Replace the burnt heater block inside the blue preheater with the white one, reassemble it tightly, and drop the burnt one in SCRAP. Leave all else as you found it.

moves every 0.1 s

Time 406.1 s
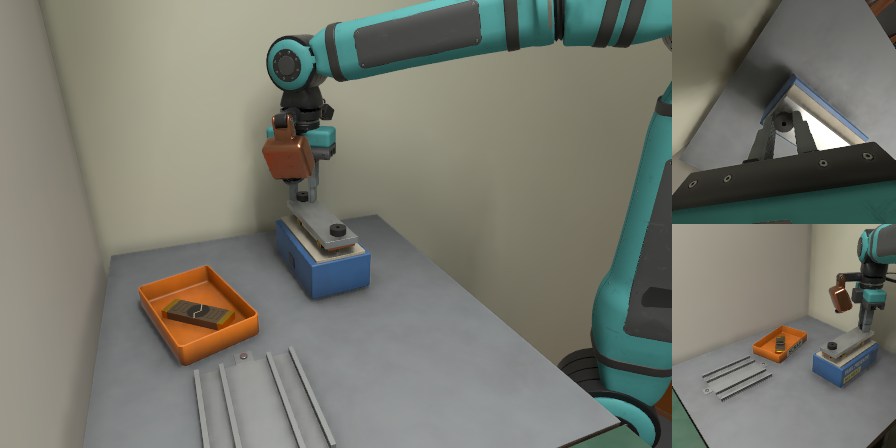C525 R486575438500600500597500474025

R500498500500570500500
R500498500500571500500
R500498500500571500500
R500498500500571500500
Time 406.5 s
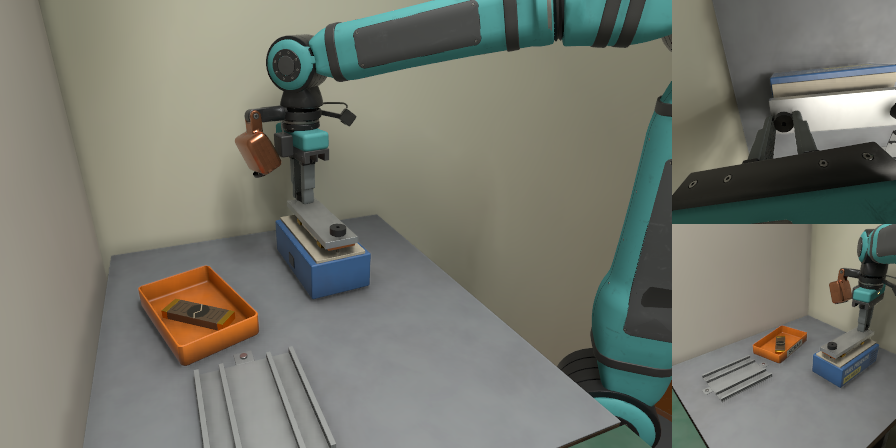C525 R486575438500600500544500410025

R500498500500570500500
R500498500500570500500
R500498500500567500500
R500498500500549500500
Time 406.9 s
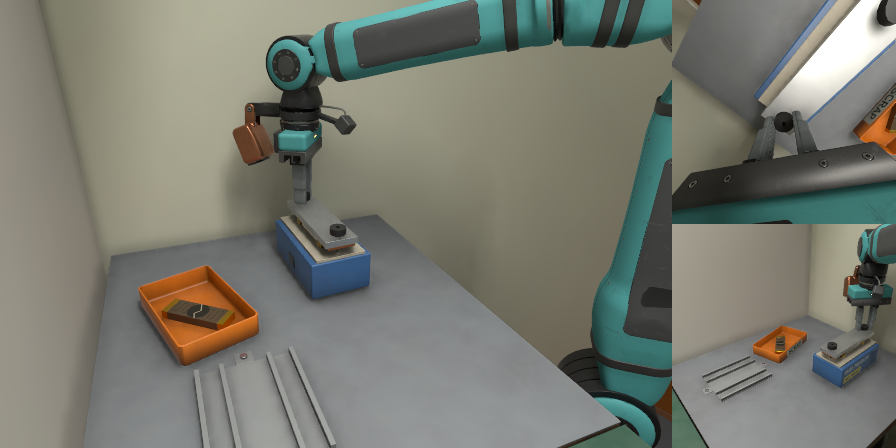C525 R486575439500600500470500405025

R500498500500529501500
hold
hold
hold
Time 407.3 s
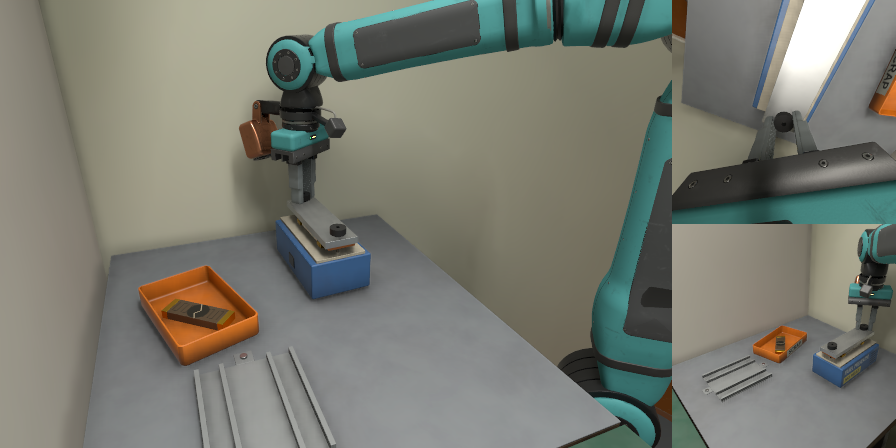C525 R486575439500600500447500415025

hold
R501498499500496500511
R501498499500490500500
R501498499500473500500
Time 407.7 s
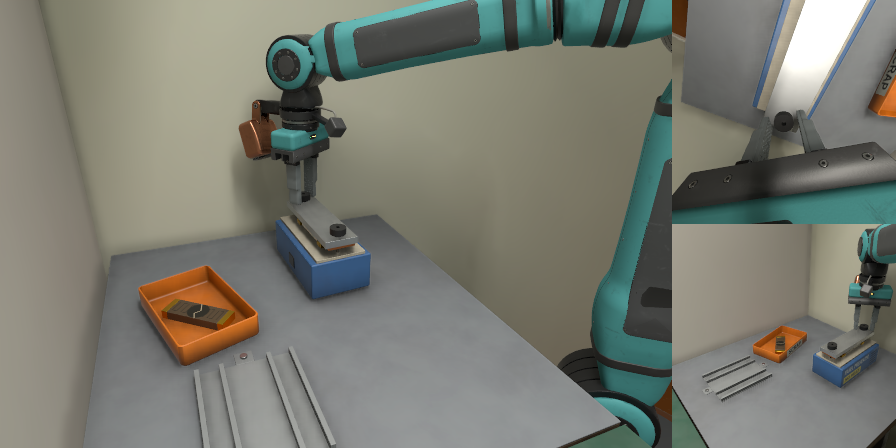C525 R486575439500600500449500414036

R502499499500454501500
R502499499500440501500
R501499500500433501500
R501499500501431500500
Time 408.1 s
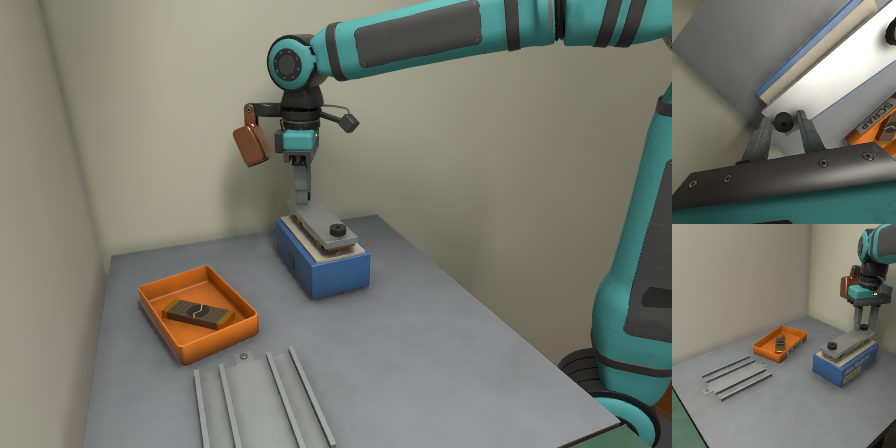C525 R486575438500600500502500400036

R500499500501430500500
R501499499500430500500
R501499499500430500500
R501499500500430500500
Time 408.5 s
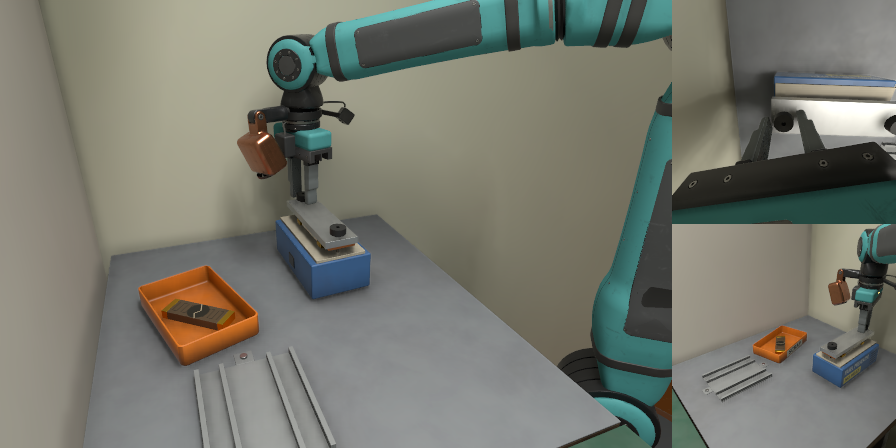C525 R486575438500600500570500429036

R501499500500429500500
R501499500500429500500
R501499499500429500500
R501499499500430500500
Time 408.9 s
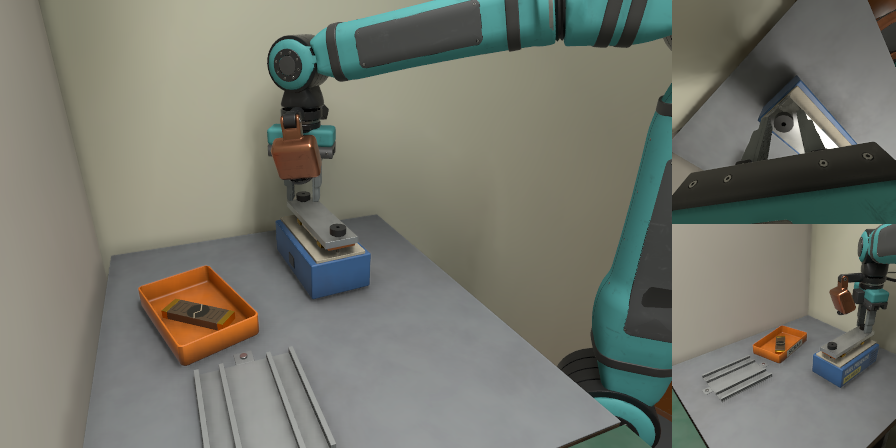C525 R486575438500600500600500497036

R501499499500430500500
R501499500500430500500
R500499500501433500500
R500498500501451500500
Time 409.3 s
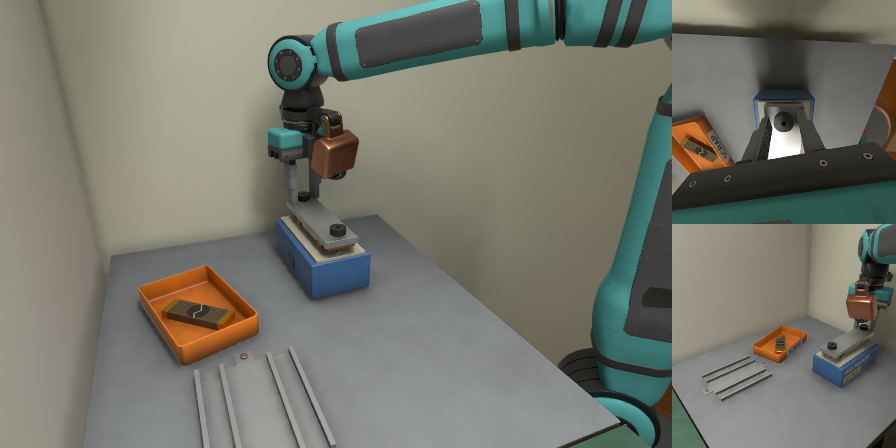C525 R486575439500600500574501567036

hold
R501498499500488500500
hold
R501499499500499500500
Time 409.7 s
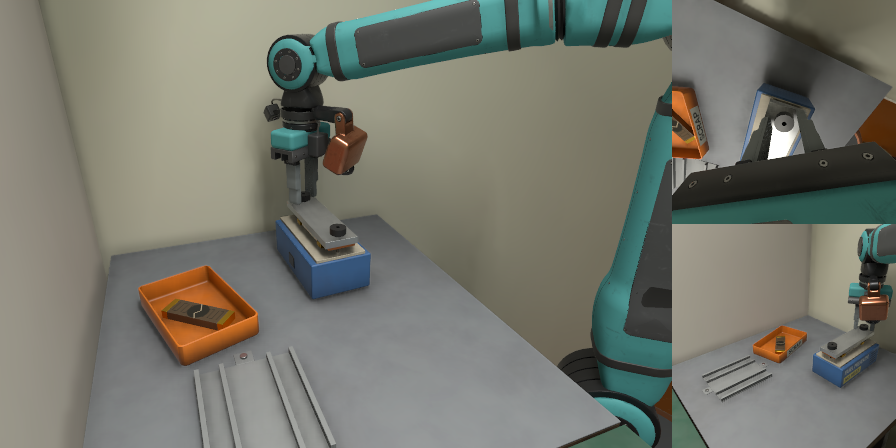C525 R486575438500600500556500583036

hold
R501499500500501500485
R501499500500503500500
R501499500500509500500
R501499499500526500500
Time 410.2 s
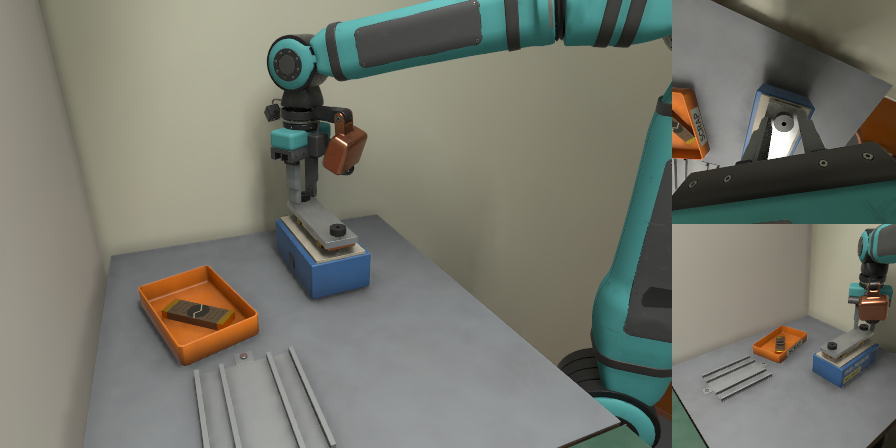C525 R486575439500600500558500581036

R501499499500545500500
R501499499500560500500
R501499499500567500500
R501499499500569500495
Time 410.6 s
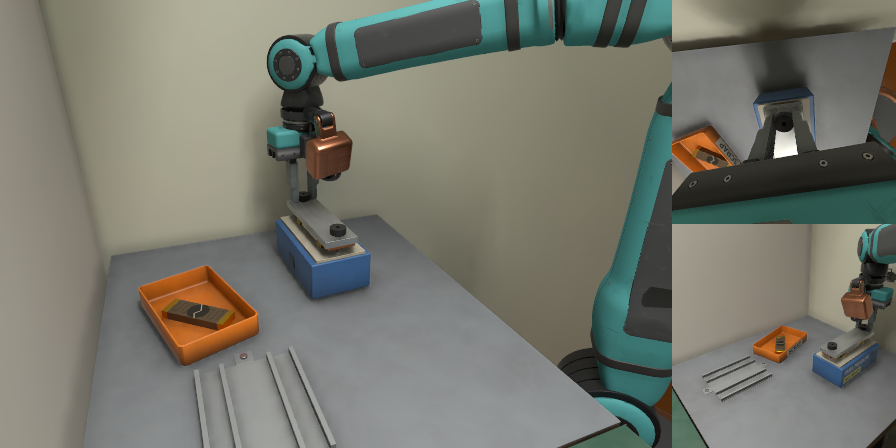C525 R486575439500600500592500540025

R501499499500570500500
R501499499500570500500
R501499499500571500500
R501499499500571500500
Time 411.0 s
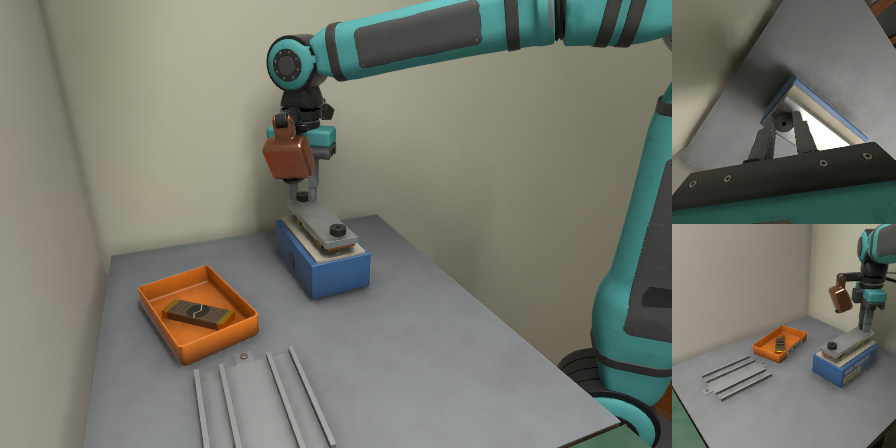C525 R486575439500600500597500475024

R501499499500571500500
R501499499500570500500
R501499499500570500500
R501499499500570500500
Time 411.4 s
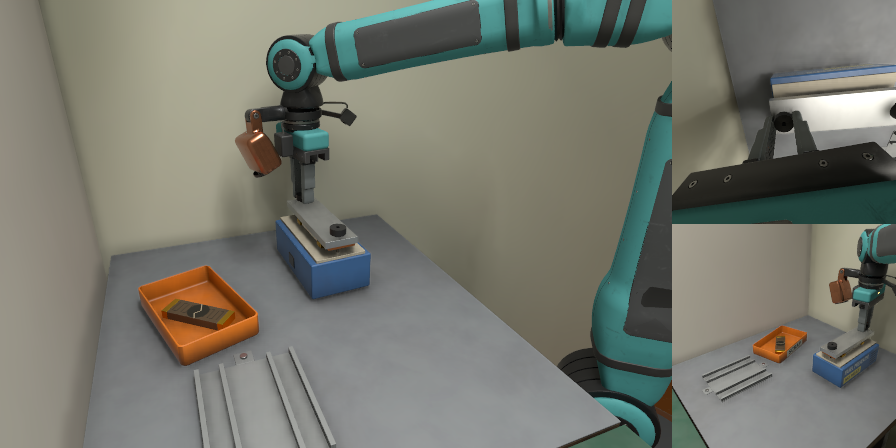C525 R486575439500600500544500410024

R501500499500570500500
R501500499500570501500
R501500499500567501500
R501500499500549501500
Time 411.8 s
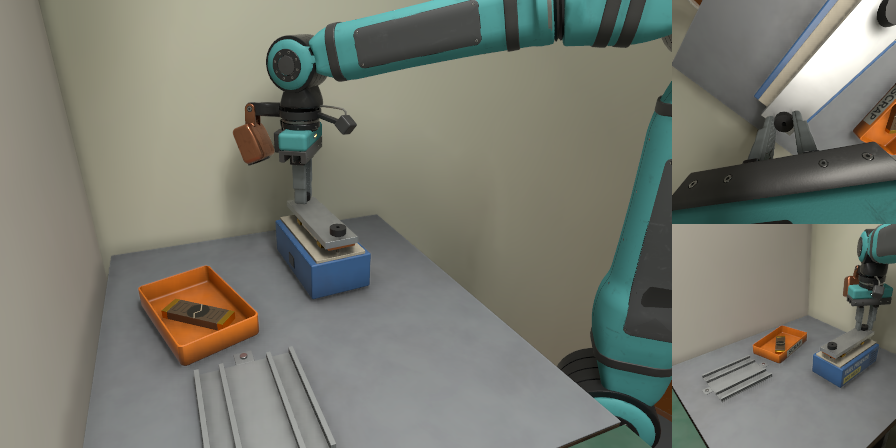C525 R486575439500600500479500402024

R501500499500529500500
hold
hold
hold
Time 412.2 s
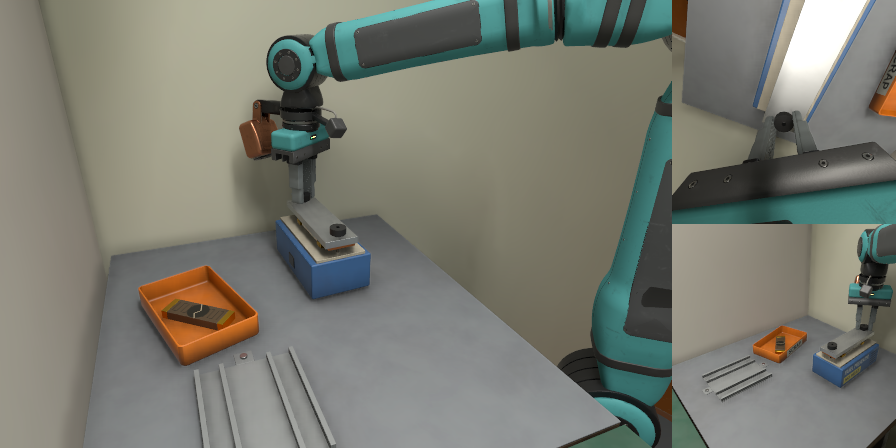C525 R486575439500600500447500415024

hold
R501500499500497500511
R501500499500491500500
R501499499500473500500
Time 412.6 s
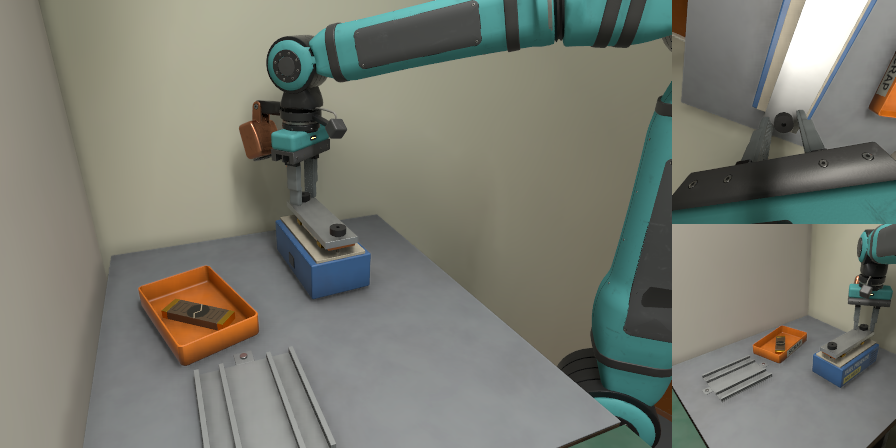C525 R486575438500600500449500414035

R501498500500454500500
R501498500500439500500
R501499500500433500500
R501499500500431500500
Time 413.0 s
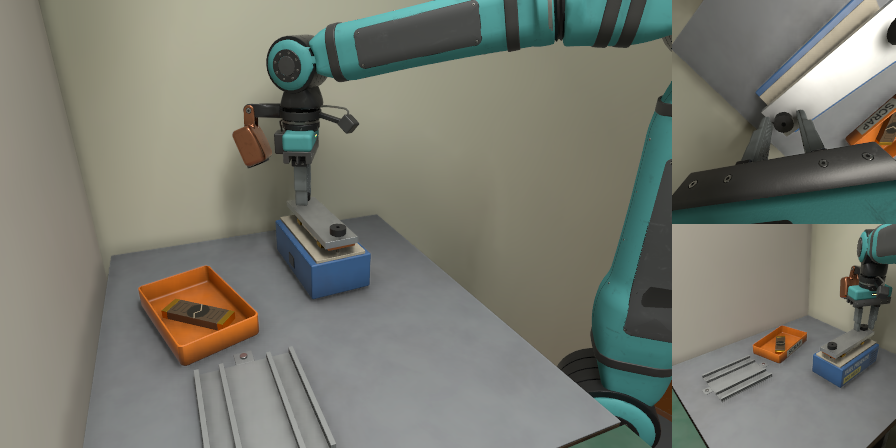C525 R486575438500600500502500400035

R501499499500430500500
R501499499500430500500
R501499499500430500500
R501499500500430500500
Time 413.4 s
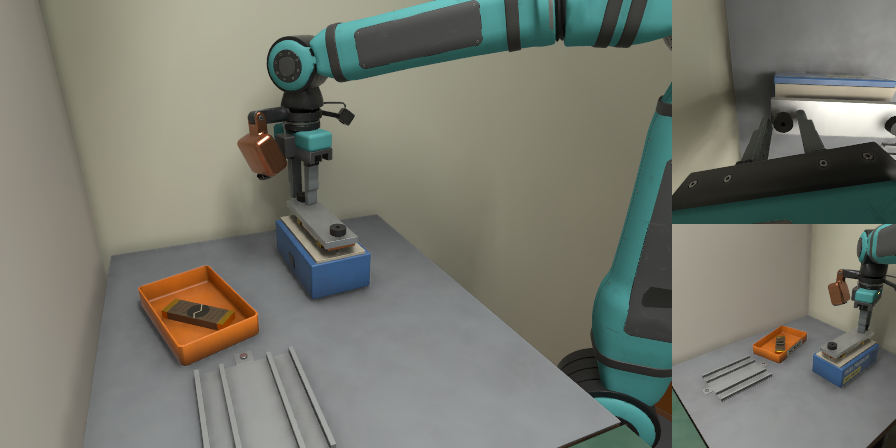C525 R486575438500600500563500422035

R501499500500429500500
R501499500500429500500
R501499500500429500500
R501498500500430500500
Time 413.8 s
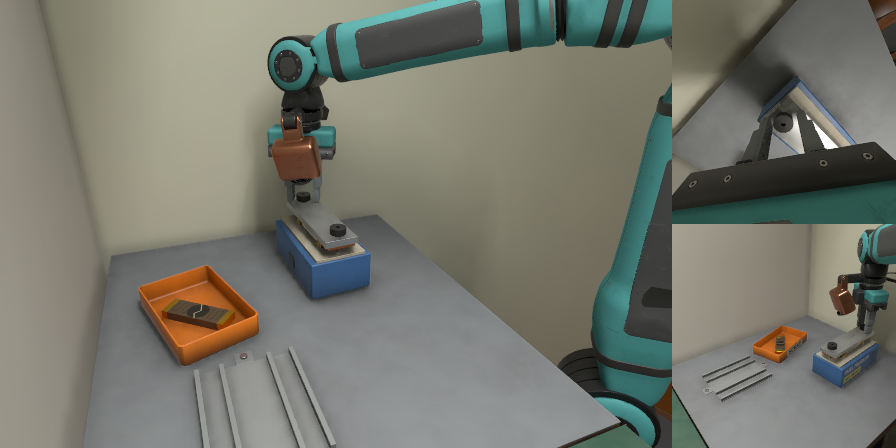C525 R486575438500600500600500497035

R500498499500430500500
R500498499500430500500
R500499499500433500500
R501499500500451500500
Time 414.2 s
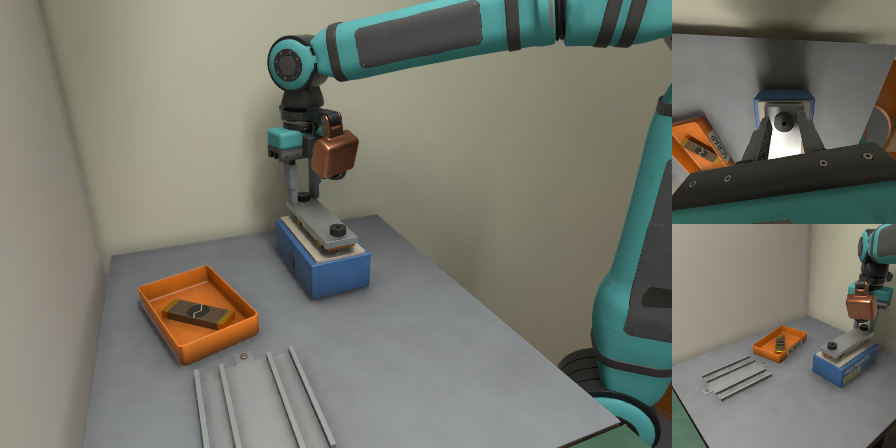C525 R486575438500600500574501567035

R501499500501472500500
hold
R501499499
R501499499500499500500
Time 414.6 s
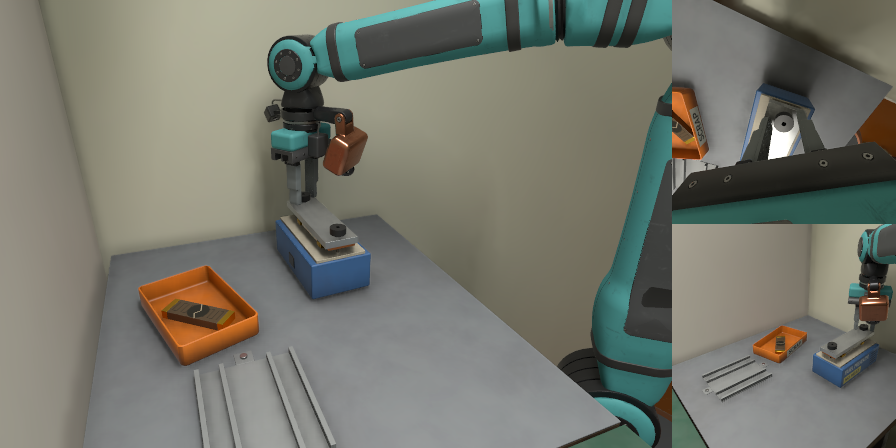C525 R486575439500600500556500583035

hold
hold
R501499500500503500485
R501499500500509500500
R501499500500527500500
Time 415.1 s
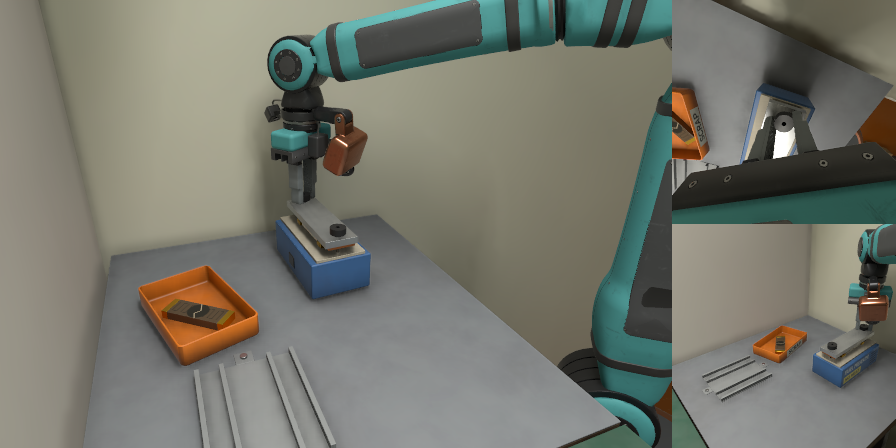C525 R486575438500600500558500581025

R501499499500545500500
R500499499500560500500
R500499499500567500495
R500499500500569500500
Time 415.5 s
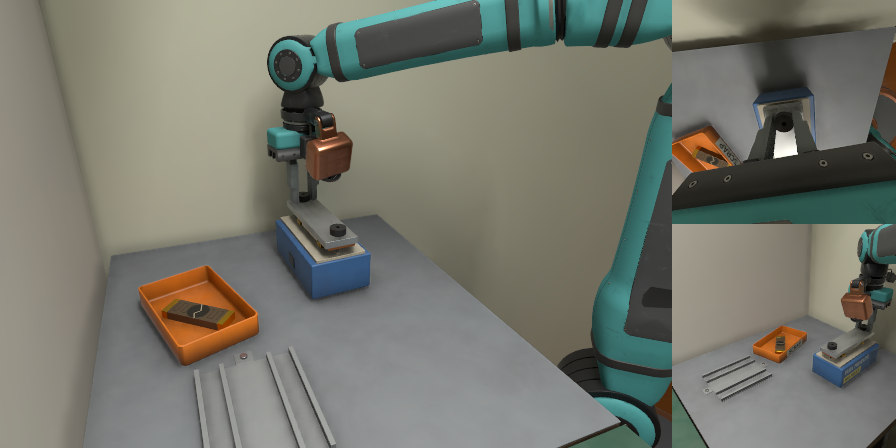C525 R486575438500600500592500539024

R500499500500570500500
R500499500499570500500
R500499500499570500500
R500499500499570500500
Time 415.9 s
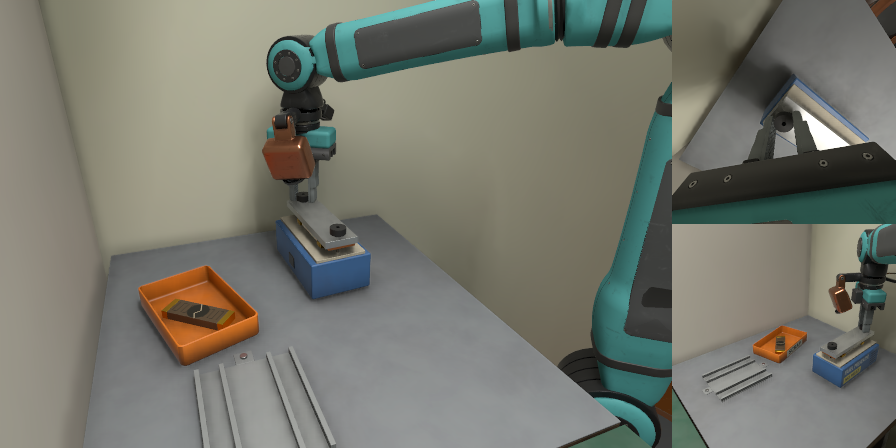C525 R486575438500600500594500465024

R500499500500571500500
R500499500500571500500
R501499500500571500500
R501499500500570500500
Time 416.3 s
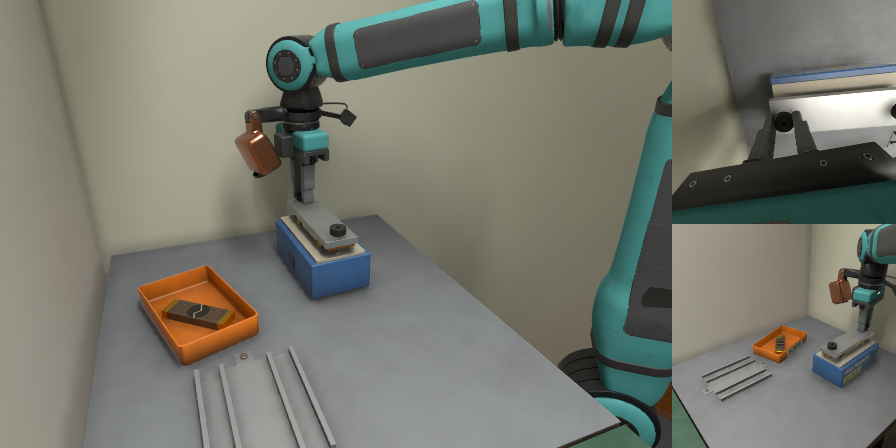C525 R486575438500600500544500410024

R501499500500570500500
R501499500500570501500
R501499500500567501500
R501499500500549501500
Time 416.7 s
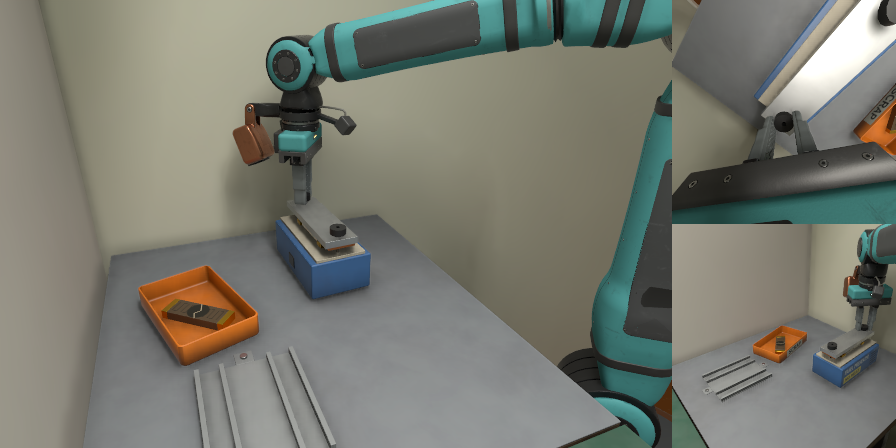C525 R486575439500600500470500405024

R501499500500529500500
hold
hold
hold
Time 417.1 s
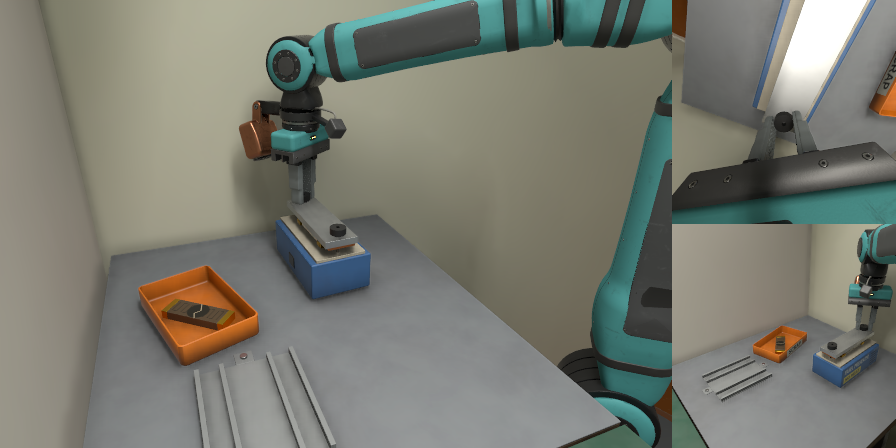C525 R486575439500600500447500415024

hold
R501499499500497500511
R501499499500491500500
R501499499500473500500
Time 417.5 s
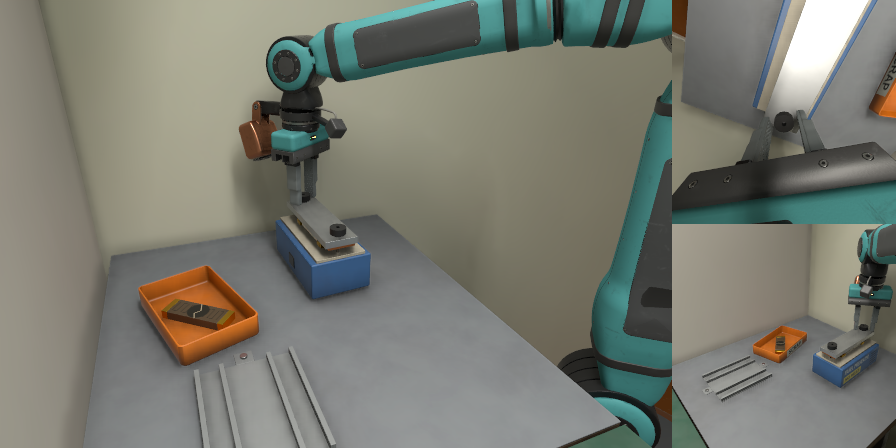C525 R486575439500600500449500414035

R501499499500454501500
R501499499500440501500
R501498499500433500500
R501498500500431500500
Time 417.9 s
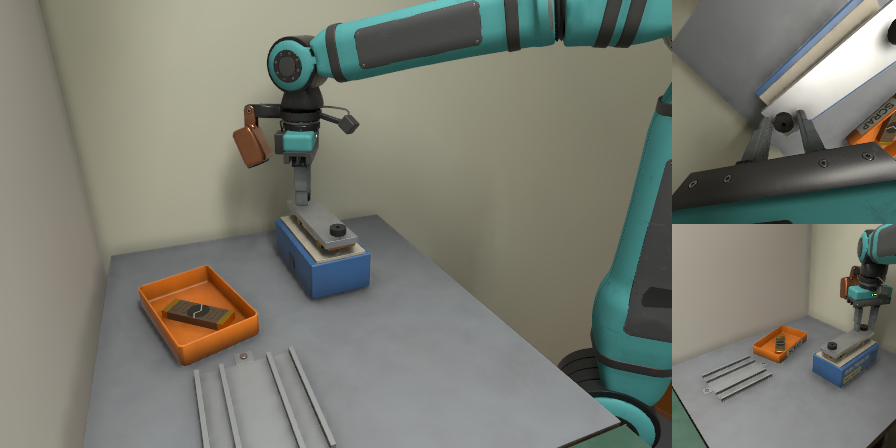C525 R486575438500600500502500400035

R501499500500430500500
R501499500500430500500
R501499500500430500500
R501499499500430500500
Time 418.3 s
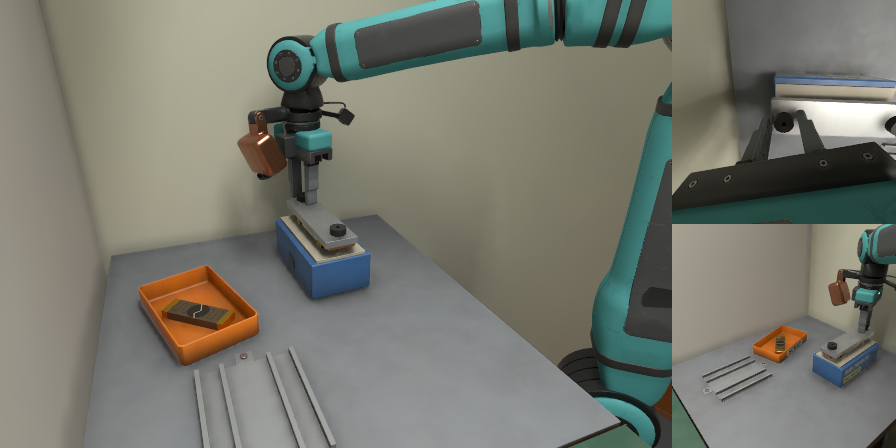C525 R486575438500600500570500429035

R501499499500430500500
R501499499500429500500
R501499500500429500500
R501499500500430500500
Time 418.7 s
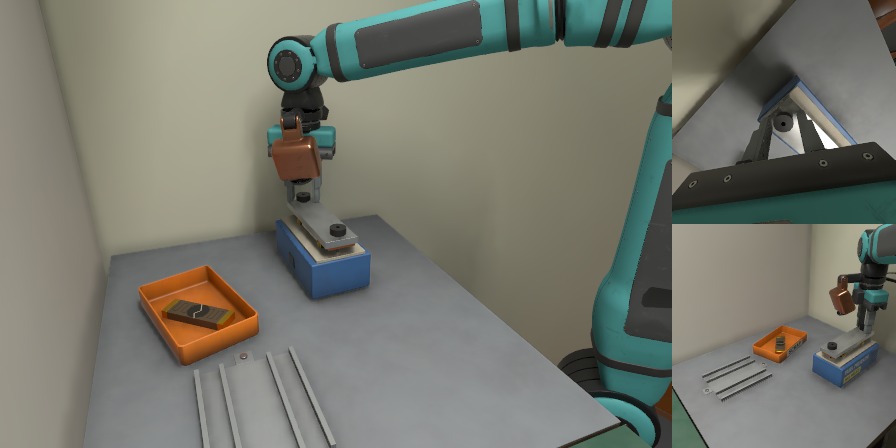C525 R486575438500600500599500488035

R500499500500430500500
R500499499500430500500
R500498499500433500500
R501499499501451500500
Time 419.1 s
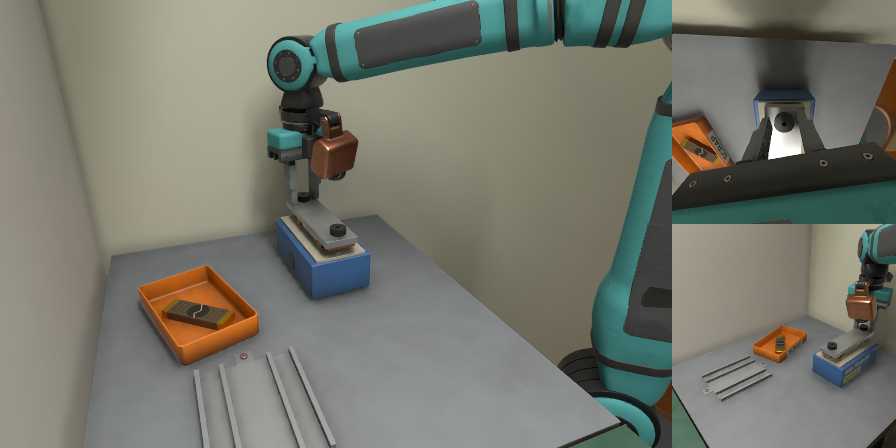C525 R486575438500600500575500567035

R501499500501471500500
hold
hold
hold
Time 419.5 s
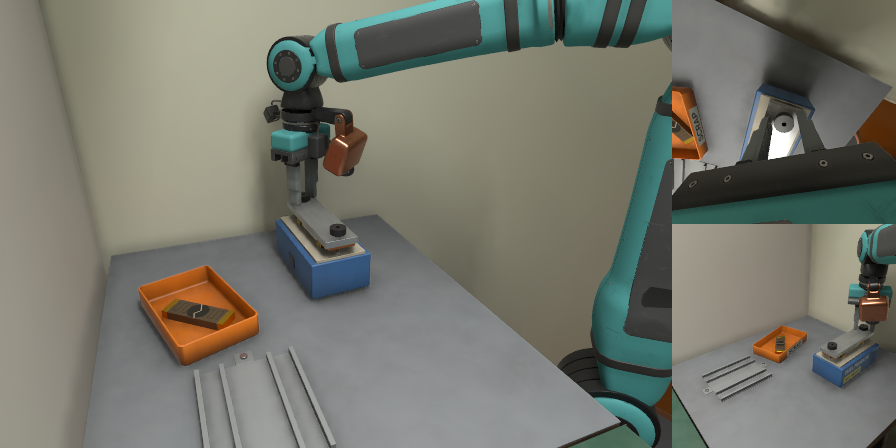C525 R486575439500600500555500583035

hold
R501498499500503500485
R501498499500509500500
R501498499500527500500
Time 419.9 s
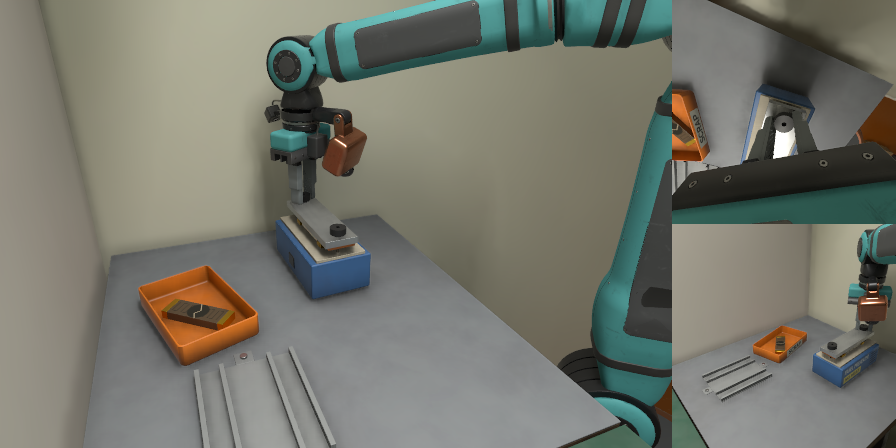C525 R486575439500600500559500580025

R501499499500546500500
R501498499500560500500
R501498499500567500495
R501498499500569500500
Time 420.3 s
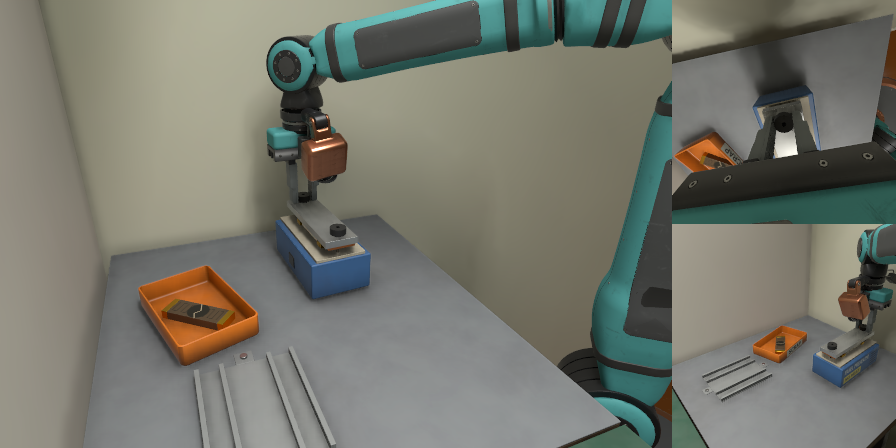C525 R486575439500600500595500531025

R501498499500570500500
R501498499500570500500
R501498499500571501500
R501498499500571501500
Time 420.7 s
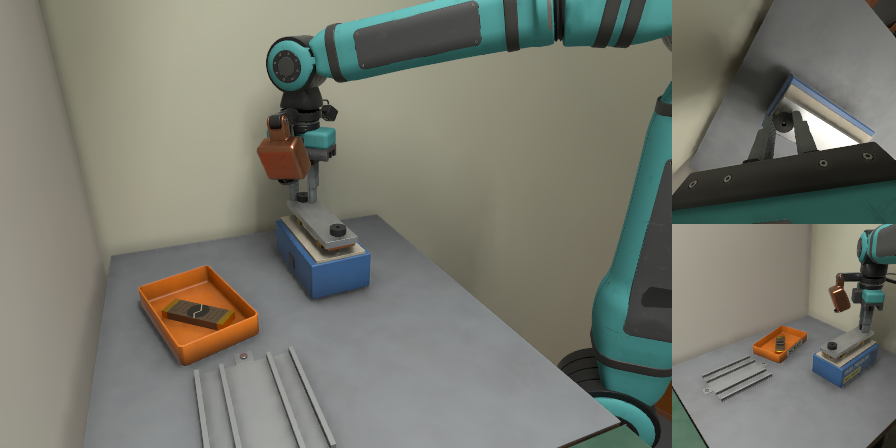C525 R486575439500600500590500456025

R501498499500571501500
R500498499500570501500
R500498499500570501500
R500498499500570501500
